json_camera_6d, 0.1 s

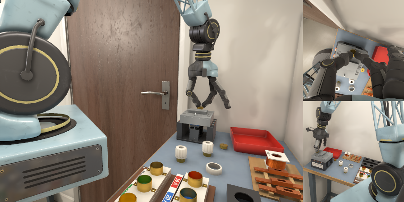R 211 5 710, 6 94 34, 99 0 -17, 2, tips 0 -13 176, 30 104 172, 0 12 179, -30 99 175. Camera 264, 0 -99 -17
{"arm": {"position": [0.211, 0.005, 0.710], "rotation": [0.161, -0.344, 0.925, 0.985, -0.003, -0.173], "gripper": 0.002, "thumb": [0.000, -0.013, 0.176], "index": [0.030, 0.104, 0.172], "middle": [0.000, 0.012, 0.179], "ring": [-0.030, 0.099, 0.175]}}

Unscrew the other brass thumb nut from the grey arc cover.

{"arm": {"position": [0.211, 0.008, 0.712], "rotation": [-0.017, -0.395, 0.918, 1.000, -0.029, 0.006], "gripper": 0.000, "thumb": [0.000, -0.019, 0.175], "index": [0.030, 0.118, 0.162], "middle": [0.000, 0.014, 0.177], "ring": [-0.030, 0.115, 0.165]}}
